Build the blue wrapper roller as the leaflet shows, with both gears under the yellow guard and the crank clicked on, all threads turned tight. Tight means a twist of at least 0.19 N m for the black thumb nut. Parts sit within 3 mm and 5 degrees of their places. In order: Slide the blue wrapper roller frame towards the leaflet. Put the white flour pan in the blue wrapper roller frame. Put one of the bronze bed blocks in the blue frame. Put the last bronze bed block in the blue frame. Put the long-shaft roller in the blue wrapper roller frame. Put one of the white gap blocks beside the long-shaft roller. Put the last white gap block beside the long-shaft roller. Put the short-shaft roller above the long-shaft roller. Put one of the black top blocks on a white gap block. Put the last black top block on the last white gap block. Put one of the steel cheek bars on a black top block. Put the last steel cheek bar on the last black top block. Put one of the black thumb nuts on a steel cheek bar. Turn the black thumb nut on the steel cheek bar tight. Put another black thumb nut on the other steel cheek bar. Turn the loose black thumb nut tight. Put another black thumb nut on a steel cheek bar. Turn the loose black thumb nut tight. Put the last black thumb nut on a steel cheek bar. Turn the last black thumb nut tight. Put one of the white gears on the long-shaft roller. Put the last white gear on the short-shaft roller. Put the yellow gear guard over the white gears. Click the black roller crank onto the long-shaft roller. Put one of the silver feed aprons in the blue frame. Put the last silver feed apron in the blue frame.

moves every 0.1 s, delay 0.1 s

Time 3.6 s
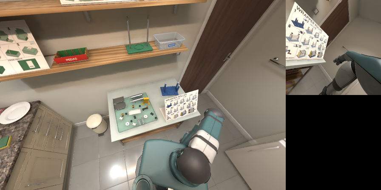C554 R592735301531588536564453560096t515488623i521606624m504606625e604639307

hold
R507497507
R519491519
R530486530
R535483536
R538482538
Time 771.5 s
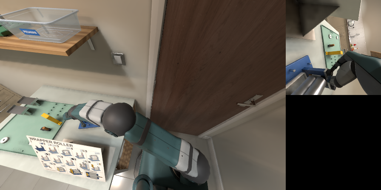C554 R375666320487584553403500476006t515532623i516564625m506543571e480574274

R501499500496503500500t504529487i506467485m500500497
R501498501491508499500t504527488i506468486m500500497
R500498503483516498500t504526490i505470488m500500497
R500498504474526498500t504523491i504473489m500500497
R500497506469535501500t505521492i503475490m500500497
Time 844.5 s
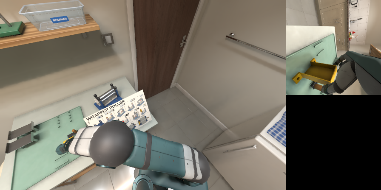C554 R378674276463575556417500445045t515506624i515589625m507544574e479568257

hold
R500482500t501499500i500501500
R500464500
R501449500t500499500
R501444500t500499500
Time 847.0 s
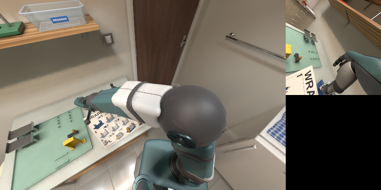C554 R413632318482596520410476536047t515504624i515589625m507544574e516542263

R524502528490517505500
R524502528491517506500
R524503528491517506500
R524503528491516506500
R524503528491517506500
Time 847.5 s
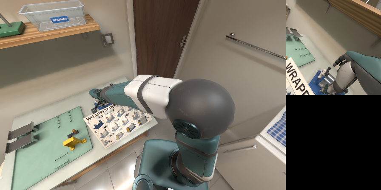C554 R425633331476597508428476566047t515504624i515589625m507544574e520541266

R524503528491517506500
R525503528491517507500
R525503527492517507500
R525503527492516507500
R525503527492516507500
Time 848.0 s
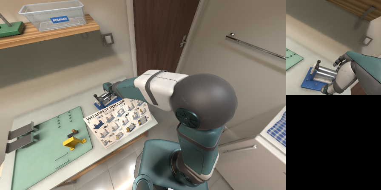C554 R436635344465594501454482587047t515504624i515589625m507544574e523541269

R525504527492517508500
R525504527492517508500
R525504527493517508500
R526503527493517508500
R526504527493517508500
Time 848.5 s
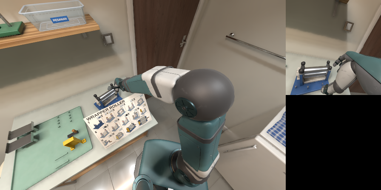C554 R448636358452588501485491598047t515504624i515589625m507544574e524542273

R525505526493516508500
R520510521495512506500
R514514514497508504500
R508511508499504503500
R504504503500502501500
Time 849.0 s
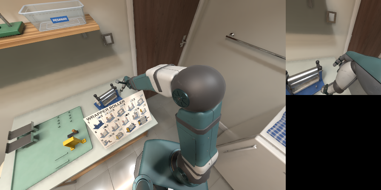C554 R457641368443582504507500600047t515504624i515589625m507544574e525544279

hold
hold
hold
B500500495
B500500485
B500500473
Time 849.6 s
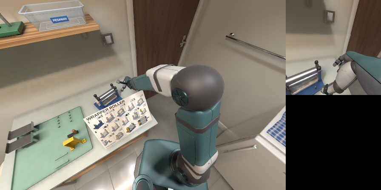C554 R457641368443582504508500600047t515504624i515589625m507544574e525544280

R501500501 B500500462
B500500451
B500500442
R501500500 B500500435
B500500428
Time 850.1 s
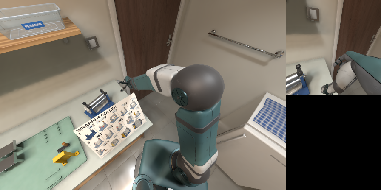C554 R458641368443582505508500600047t515504624i515589625m507544574e525544280

B500500423
R501500501 B500500420
B500500418
B500500417
B500500418
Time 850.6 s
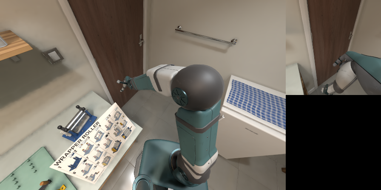C554 R458641369443582505508500600047t515504624i515589625m507544574e525544280

B500500421
B500500427
B500500433
R500499499 B500500440
B500500449
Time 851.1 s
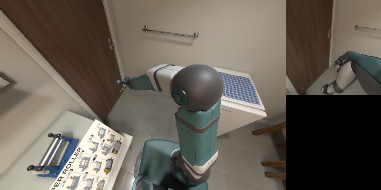C554 R458641368443582505508500600047t515504624i515589625m507544574e525544280

B500500459
R500500500 B500500470
R499500500 B500500481
B500500491
R499500499 B498500498
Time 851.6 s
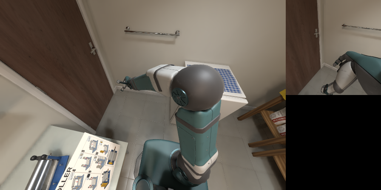C554 R457641368443582504508500600047t515504624i515589625m507544574e525544280

B493500501
B487500501
B482500501
B477500501
B472500501
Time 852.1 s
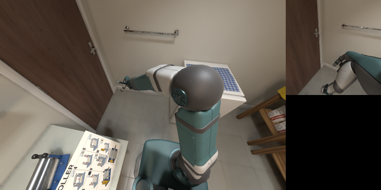C554 R457641368443582504508500600047t515504624i515589625m507544574e525544280

B467500501
B462500501
B458500501
B453500501
B449500501
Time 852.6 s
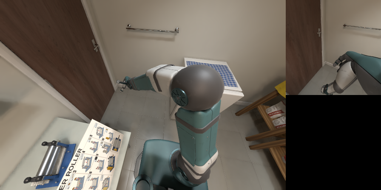C554 R457641368443582504508500600047t515504624i515589625m507544574e525544279

B445500501
B442500501
B438500502
B435500502
B432500502
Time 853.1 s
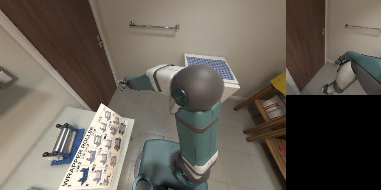C554 R457641368443582504508500600047t515504624i515589625m507544574e525544279

B429500501
B427500501
B426500502
B424500502
B423500502
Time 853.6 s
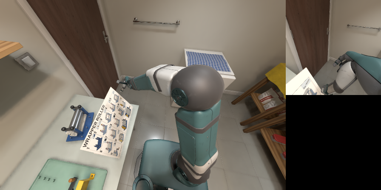C554 R457641368443582504508500600047t515504624i515589625m507544574e525544280

B422500502
B422500502
B422500502
B422500502
B422500502
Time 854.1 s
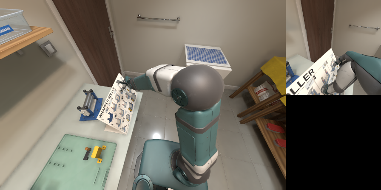C554 R457641368443582504508500600047t515504624i515589625m507544574e525544280

B424500502
B425500501
B427500501
B429500501
B432500502
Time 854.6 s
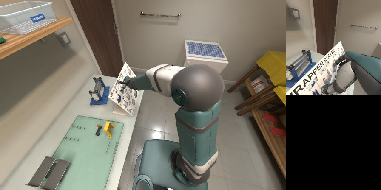C554 R457641368443582504508500600047t515504624i515589625m507544574e525544280

B435500502
B438500502
B441500501
B444500501
B449500501
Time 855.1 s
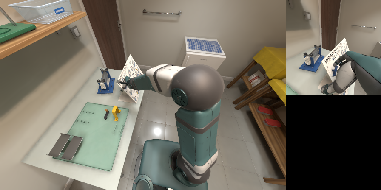C554 R457641368443582504508500600047t515504624i515589625m507544574e525544280

B453500501
B457500501
B461500501
B467500501
B472500501
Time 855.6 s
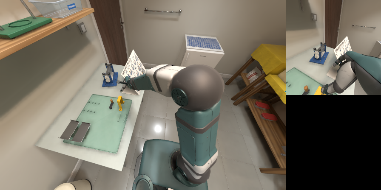C554 R457641368443582504508500600047t515504624i515589625m507544574e525544280

B476500500
B481500500
B487500500
B493500500
hold
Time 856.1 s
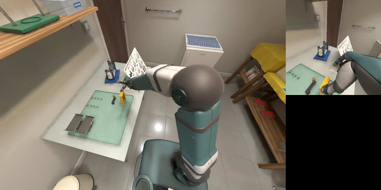C554 R457641368443582504508500600047t515504624i515589625m507544574e525544280

hold
R497515505500500501500
R493530509
R489543514500501502500
R488546515
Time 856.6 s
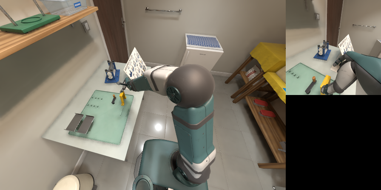C554 R456647370442582505508500600047t515504624i515589625m507544574e522547284

R490543513501501502500
R493535510501501502500
R496520506
hold
hold
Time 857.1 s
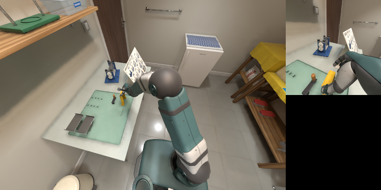C554 R451666376440580506509500600047t515504624i515589625m507544574e514559296

hold
R500500500
hold
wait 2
R500505499501503505500
R499511498501505509500
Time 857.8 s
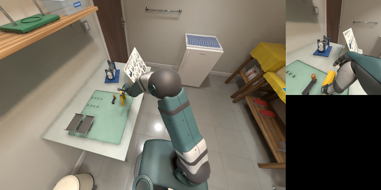C554 R451666376440580506509500600047t515504624i515589625m507544574e513559297

R499518498501504508500
R500521499500502505500
R500514499500501502500
R501505500
hold
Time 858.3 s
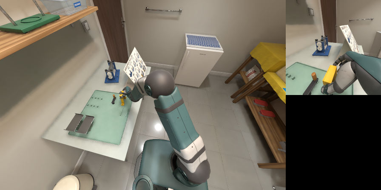C554 R450674375432573510515500599047t515504624i515589625m507544574e511564300

R501500500
Rt500505500i500495500
hold
Ri500495500
Rt500504500i500495500
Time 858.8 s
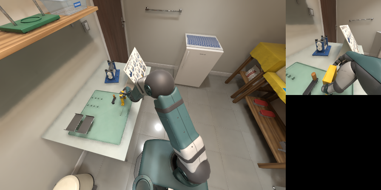C554 R450674375432573510515500599042t515508624i515586625m507544574e511564301

Rt500504500i500495500
Rt500504500i500495500
Rt500502500i500498500
Rt500504500i500495500m500500497
hold
Rt500505500i500494500m500500497
Rm500500497
Rm500500497
Rm500500497
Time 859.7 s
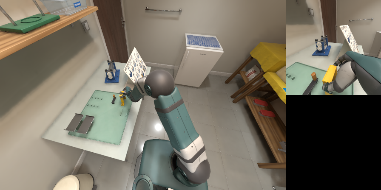C554 R450674375432573510515500599037t515510625i515582626m507544569e511564301

hold
R499500500500497495500
R499499501499494490500
R498499501499491486500
R498499502499490485500m500500499
R497499502499488485500
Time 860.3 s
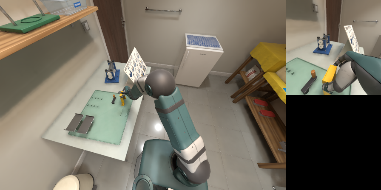C554 R450674375441581505508499600037t516510625i515581626m507544568e511563300

R497499501500488485500
R497499501501487486500
R498499500502486486500
R498499500502486487500
R497499500502485487500
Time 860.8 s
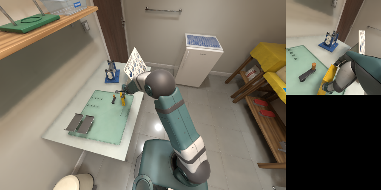C554 R450674376464593495485499599037t516510625i515581626m507544567e511563299

R497499500503485488500
R497500499504485489500t498506500i501495500
R497500499504485489500
R497500499505484489500
R498500499505484490500
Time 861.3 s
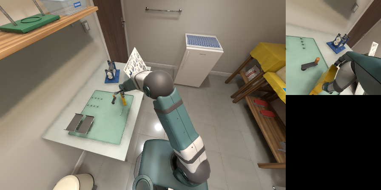C554 R450674376487599494459500591037t515510625i515582626m507544567e509564300

R498500498506484491500
R498500498506484491500
R498500499507484491500
R499500499507484492500
R499501498508485492500
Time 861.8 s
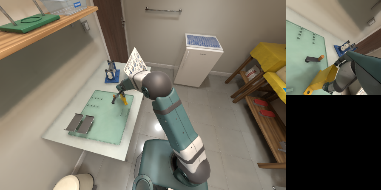C554 R449674375505600505435500576037t514511625i515582626m507544567e508564299

R499501498507487493500
R499500498506489495500t501505500
R499500499503494497500
R500500499501498499500
hold
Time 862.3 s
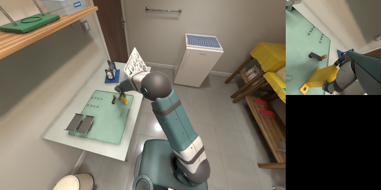C554 R449674375513598517420500560037t515510625i515582626m507544567e508564298

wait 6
Rt501509499i501491499m500500499
Rt501511499i501489499m500501498
Rm500501497
Rt500511499
hold
Rm500500499
R501498500
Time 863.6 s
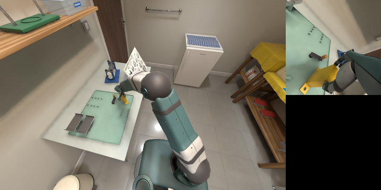C554 R449674375513598517420500560037t515511624i515581625m507545564e508564298

R501484500
R499466499
R495453492500498500500
R490452483500497500500
R481464470500494500500
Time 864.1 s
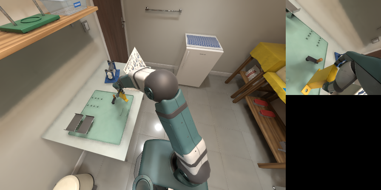C554 R448660373513598518419500559037t515511624i515581626m507545563e510558294

R473479459500492500500
R468489452500490500500
R467492450499490500500
R468492450499490500500
R467492450499490500500
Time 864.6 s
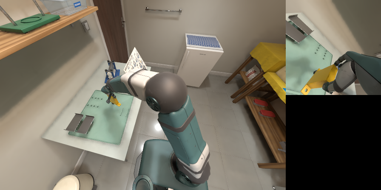C554 R434650351510598519411500546037t515511624i516581626m507545563e511551281

R467493449499489500500
R466493449500489500500
R467492449500489500500
R467493448499489500500
R467493448499489501500
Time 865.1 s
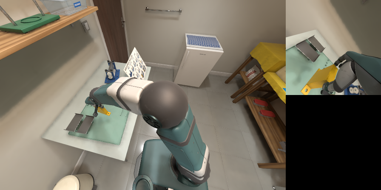C554 R417646326506598521404500527037t515511624i516581626m507545563e508548272

R467493449499489501500
R467492449499489500500
R467493449499490500500
R467493448499490501500
R468492448500490501500t501511499i500489499
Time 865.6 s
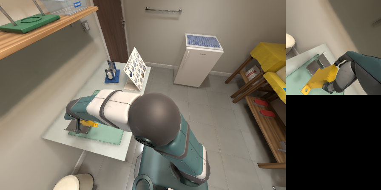C554 R401643300502598521400500509037t515511624i516581626m507545563e502549264

R468492448500490500500
R469493450500490500500
R472494455500492500500
R478495463499494501500
R487496478
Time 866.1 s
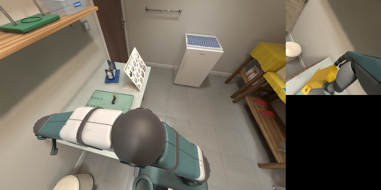C554 R385639276498598520400500492037t515511624i515581625m507545563e495552257

R495498491500499500500
R500499498500499500500
hold
hold
hold
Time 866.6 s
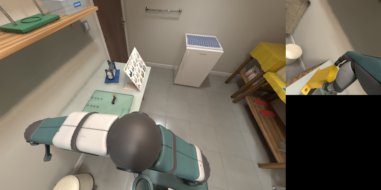C554 R383639272498598520401500490037t515511624i515581625m507545563e493553256

R500500500
hold
hold
R500489500
R501479500
